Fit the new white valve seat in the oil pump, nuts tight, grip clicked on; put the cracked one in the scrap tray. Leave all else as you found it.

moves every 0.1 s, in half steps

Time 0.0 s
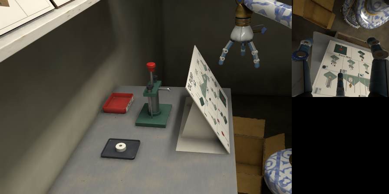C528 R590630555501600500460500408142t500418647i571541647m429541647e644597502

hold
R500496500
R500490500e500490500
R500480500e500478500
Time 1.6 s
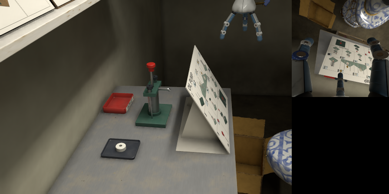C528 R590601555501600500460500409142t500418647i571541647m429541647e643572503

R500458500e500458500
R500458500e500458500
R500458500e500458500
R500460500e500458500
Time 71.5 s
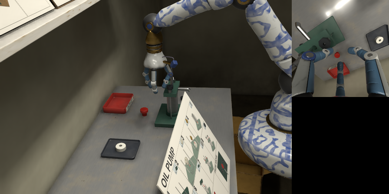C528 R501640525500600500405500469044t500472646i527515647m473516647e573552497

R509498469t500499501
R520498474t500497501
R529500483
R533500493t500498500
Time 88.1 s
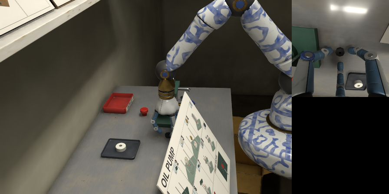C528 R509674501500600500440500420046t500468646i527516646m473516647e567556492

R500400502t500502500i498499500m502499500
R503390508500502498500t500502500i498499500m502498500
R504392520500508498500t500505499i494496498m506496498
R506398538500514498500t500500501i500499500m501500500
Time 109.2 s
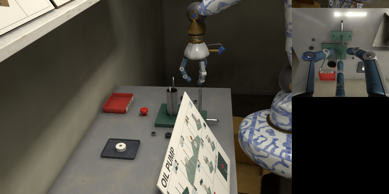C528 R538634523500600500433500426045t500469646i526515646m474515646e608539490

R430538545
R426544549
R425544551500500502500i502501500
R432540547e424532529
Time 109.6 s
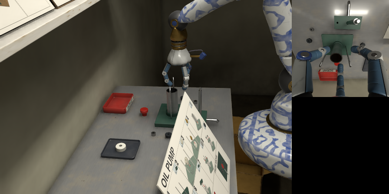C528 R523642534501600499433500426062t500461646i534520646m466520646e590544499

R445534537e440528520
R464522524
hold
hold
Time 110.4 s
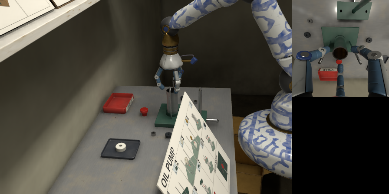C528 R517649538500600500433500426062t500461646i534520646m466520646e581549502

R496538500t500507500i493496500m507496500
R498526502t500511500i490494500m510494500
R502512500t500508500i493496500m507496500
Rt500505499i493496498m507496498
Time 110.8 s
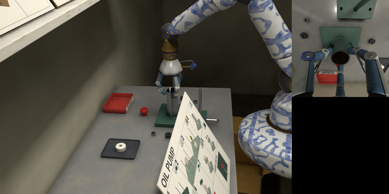C528 R517653538500600500433500426045t500470646i526515647m474515646e578550503

R500500500t500511496i485492494m514492494
Rt500519492i476486488m523486488
Rt500520492i476486488m523486488
Rt500519492i477486488
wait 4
R500498500
hold
hold
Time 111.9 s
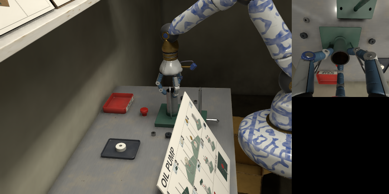C528 R517654538500600500433500426040t500471645i524514646m476514645e578550503

R500472500
R500446500
R502418500
R506404503
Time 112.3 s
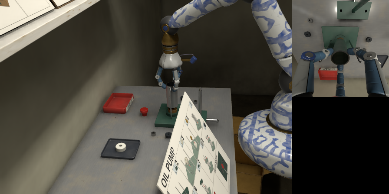C528 R517644538500600500433500426040t500471645i524514646m476514645e582548502

R525420508
R546452514
R566496522
R579530527
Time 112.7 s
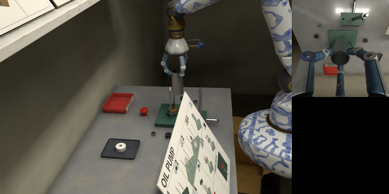C528 R525634541500600500433500426040t500471645i524514646m476514645e590544500

R585550528
R587554528
R587554528i478485488m522486488
R581556524
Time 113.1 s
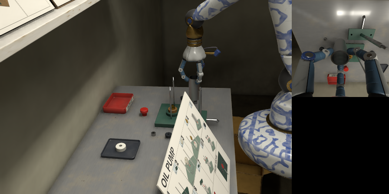C528 R543645546500600500433499426040t500471645i524514646m476514645e597542500

R558564519
R533568511
R513556505
R504536500
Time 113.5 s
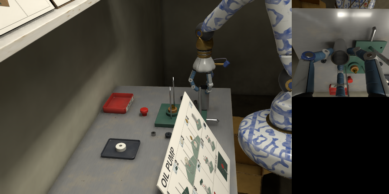C528 R552659549500600499433499426040t500471645i524514646m476514645e595544504

R500516498
R500506498t500514495i483489492m516489493
R500502500t500505499i494496498m506496498
Rt500499500i501500500m499500500
R502502500t500499500i501500500m499501500
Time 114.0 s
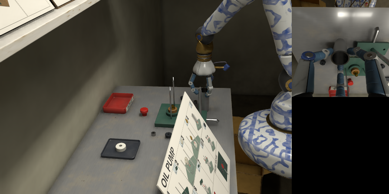C528 R552662549500600500433500426043t500470646i525515646m475515646e593544505

Rt500498500i502501500m499501500
Rt500498500i502501500m499501500
Rt500494500i506503500m495503500
Rt500494500i506504500m492504500
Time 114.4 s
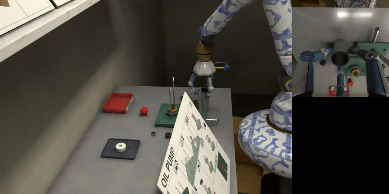C528 R552662549500600500433500426049t500467646i528516646m473517646e593544505

Rt500495500i506503500
Rt500497501m496502501
R500494500i502501501
R500470500
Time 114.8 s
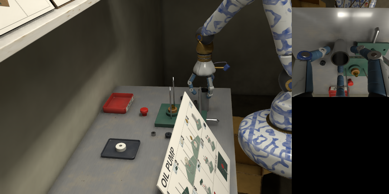C528 R552662549500600500433500426062t500462647i534519646m466520647e593544505

R498442500
R490414497
R473404491t500504500i497498500m503498500
R444418481t500509500i492496500m508495500
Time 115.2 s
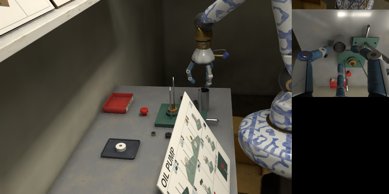C528 R550646548500600500433500426061t500462647i534519647m467520647e600541499

R415438474t500513500i489494500m511493500
R401454469t500513500i489494500m511493500
R396462466t500503499i496498499m504498499
R402468467t500510496i487493495m513493495
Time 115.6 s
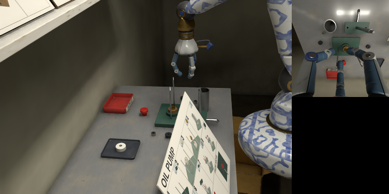C528 R531635542501600500433500426035t500476647i523513647m477513647e593543500

R413480472t500502500i496498500m503498500
R442506481t500508498i491495497m509494497
R469528489t500498502i502501502m497501502
R487524495t500503499i496497498m504497498
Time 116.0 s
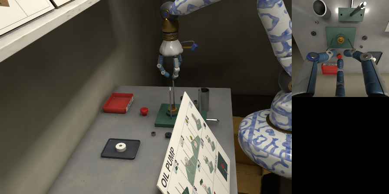C528 R517635538501600500433500426021t500481645i516509645m484509645e585547501

Rt500497502i503502502m497502502
Rt500498501
hold
R500504502i502501501
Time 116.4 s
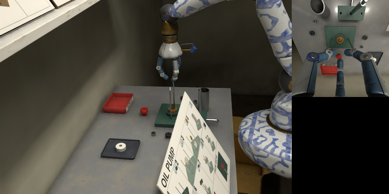C528 R517636538500600500433500426026t500478647i518511646m482510646e584547501

R502524500
R502546500
R500564500
R500576502
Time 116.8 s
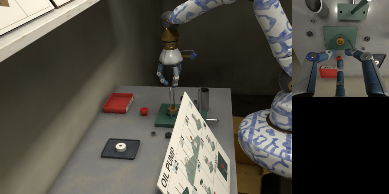C528 R517645538500600500433500426027t500478647i519511647m482510646e582548503

R500580500
R500580500e467520507
R500576500
R500566500t500503500i497498500m503499500
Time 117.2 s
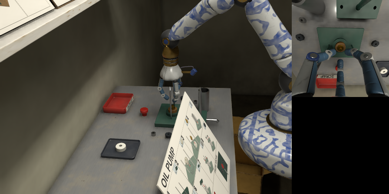C528 R517662538500600500433500426027t500478647i519511647m482510646e575553505

R502548500t500505500i496497500m504498500
R500528500t500505500i495497500
R500514500t500505500i495497500m504497500
Rt500505500i495498500m504497500
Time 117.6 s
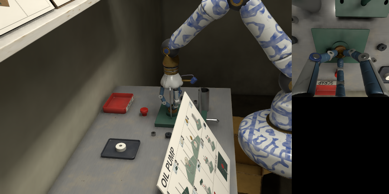C528 R517669538500600500433500426017t500483647i514508647m485509647e572555507

Rt500505500i495497500m504497500
Rt500505500i495497500m505498500
Rt500505500i497498500m502499500
Rt500503498i495497497m505498497
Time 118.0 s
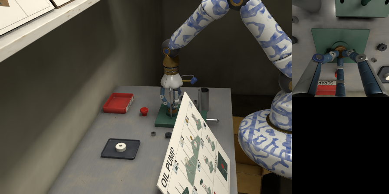C528 R517669538500600500433500426010t500488647i511506648m488507647e572555507

Rt500507496i490494493m510494494
Rt500510494i485491490m515492491
R500494500t500510494m514492491
R500472500i485492491
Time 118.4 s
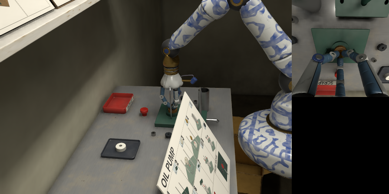C528 R517669538500600500433500426008t500489646i511506647m489506646e572555506

R500446500t500509495m513493492
R502420500
R500402500
R494396497
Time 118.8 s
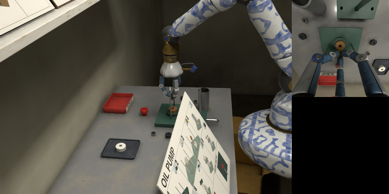C528 R517653538500600500433500426008t500489646i511506647m489506646e579550503

R479400492
R452420482
R427446471
R410478460i484493491
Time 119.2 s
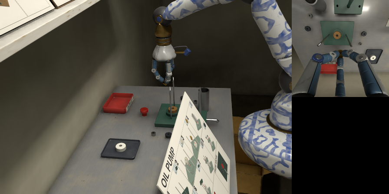C528 R508636535500600500433500426008t500489646i511506647m489506646e579550501

R407500453
R414520442
R425532431
R435542426
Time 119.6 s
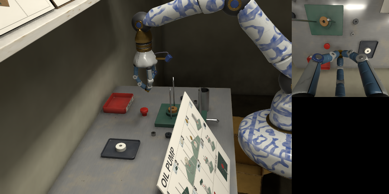C528 R490639523501600500433501426008t500489646i511506647m489506646e566558500

R442550423
R446554423
R448552423
R448550423
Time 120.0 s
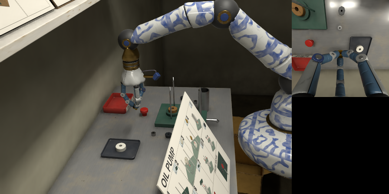C528 R478650507501600500433501426008t500489646i511506647m489506646e556566495

R448552423
R448552423
R451550426i484492490m513495493
R458540440
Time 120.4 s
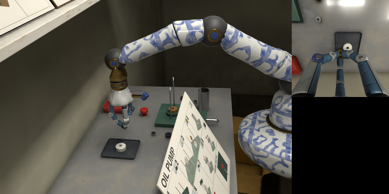C528 R467661491501600501433501426008t500489646i511506647m489506646e546579488

R470530455
R484516477
R495504492
hold
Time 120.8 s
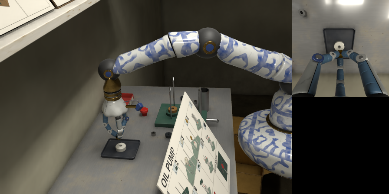C528 R463665485500600501433501426008t500489646i511506647m489506646e542585485

R502498500498500500500
hold
R500500502
R501504506
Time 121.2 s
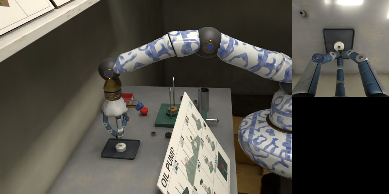C528 R463665485500600500433500426008t500489646i511506647m489506646e543585486

R503512508
R503532506
R502544502e493514493
R500538500
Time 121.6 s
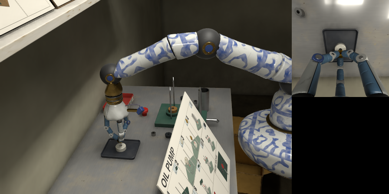C528 R464671486500600500433500426008t500489646i511506647m489506646e542586485

R500520500
R500508502
hold
hold
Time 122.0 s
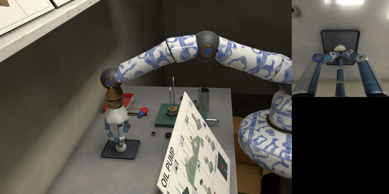C528 R463674486500600500433500426008t500489646i511506647m489506646e541587485

hold
R500504500
R500510500
hold
R502504500t500506497i487494492m510496495
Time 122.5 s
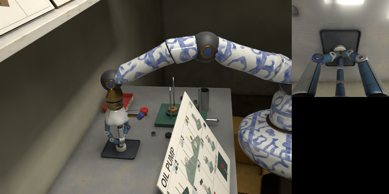C528 R463675486500600500433500426008t500489646i511506647m489506646e541588485

R502502500t500502499i496498498m504499499
R500504500t500499500i501500500m499500500
Rt500499500i501501500m499501500
Rt500499500i502501500m498501500
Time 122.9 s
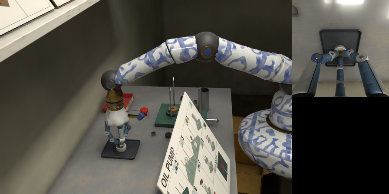C528 R463675486500600500433500426011t500487646i512506647m489506646e541588485

Rt500498499i502502500m497502500
Rt500494500i506504500m494504501
Rt500492500i508505500m493504500
Ri506503500
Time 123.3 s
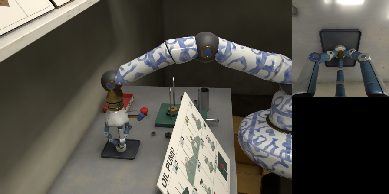C528 R463676486500600500433500426022t500481646i516510647m484509646e541588485

Rm497502500
R500494500
R500474500
R504452504
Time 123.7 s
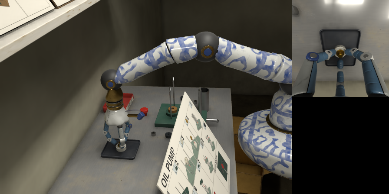C528 R463674486500600500433500426028t500478646i519511647m481511646e541587485

R520444520
R538444537t500497500i502502499m497502500
R553444553t500491500i507504499m492505500
R562444562t500488500i510506500m490506500
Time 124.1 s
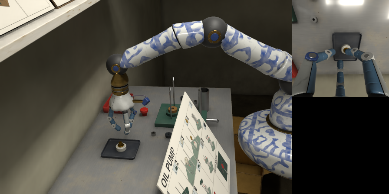C528 R470662493499600500433499426034t500475646i521512646m479512646e548575488

R569444568
R569444568m495503500
R569444566
R569444566
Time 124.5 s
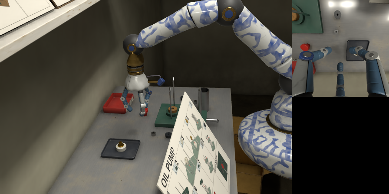C528 R485651507499600499433499426052t500466646i529517647m471517646e561561494

R569444568
R567444568
R567444568
R569446568
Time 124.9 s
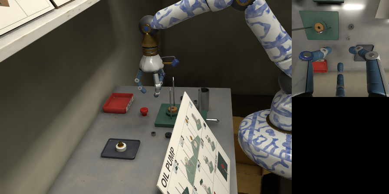C528 R499639521499600499433499426053t500466646i529517647m470517646e574552498

R571452570
R569466570
R560504561502500498500
R547544548
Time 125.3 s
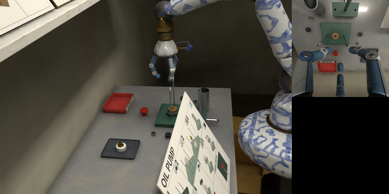C528 R513633534500600499433499426053t500466646i529517647m470517646e584547500

R527578530
R511598513
R502608504
R500604500e457524510
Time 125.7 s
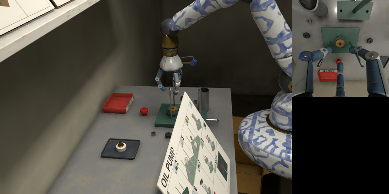C528 R517652538501600500433500426053t500466646i529517647m470517646e579550504

R500588500
R500566498
R500536500
R500512500
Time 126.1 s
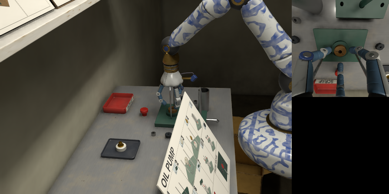C528 R517667538501600500433500426053t500466646i529517647m470517646e573554506

hold
hold
R498514500
R498528500t500502500i497498500m502499500
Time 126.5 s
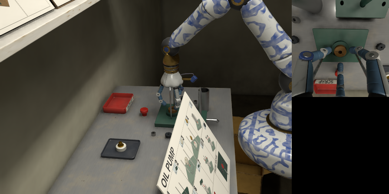C528 R517668538500600500433500426053t500466646i529517647m470517646e572555506

R498530500t500508500i493496500m507496500
R500522500t500506500i496498500m505497500
R500512500t500504499i494497498m505497499
Rt500501500i498499500m501499500
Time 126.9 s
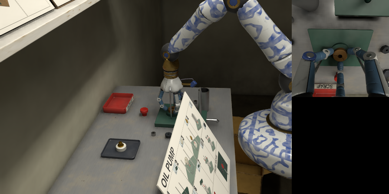C528 R517673538501600500433500426041t500472646i524514646m475514646e570557507

Rt500504500i496498500m504498500
Rt500503501
Rt500504500i497498500
Rt500502499i496497499m503498499
R500496500t500507497i491494496m509495496
R500474500t500511495i485491493m514491493
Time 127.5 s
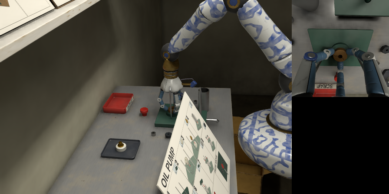C528 R517673538500600500433500426036t500474646i522513647m478513646e570557507

R500446500m514491493
R500418500
R500398500
R500388500m513492494
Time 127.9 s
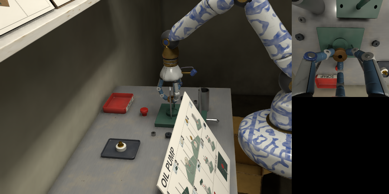C528 R517657538500600500433500426034t500475646i521512646m478512646e577551504

R498388502
R487396507500500502500
R469410517503500506500
R445446529505502510500
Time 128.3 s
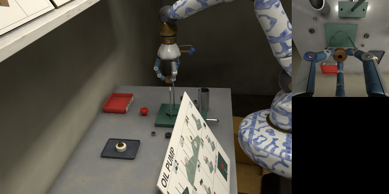C528 R514635540498600501433499426034t500475646i521512646m478512646e583547502

R423488539505502512500
R414524544507500515500
R412544545508500517500
R412552545508500517500
